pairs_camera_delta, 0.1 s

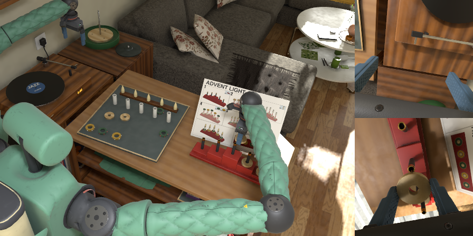R 281 87 1624, -6 72 69, 45 -59 67, 50. L -546 -417 1955, -6 73 68, -87 -37 32, 110. Camera 1361, 6 -73 -69

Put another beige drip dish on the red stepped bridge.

R: position x=+5 y=+4 z=+1 rotation rx=+0.0 ry=+0.2 rz=-0.1 grip=-9 | L: position x=+0 y=+0 z=+0 rotation rx=+0.0 ry=+0.0 rz=+0.0
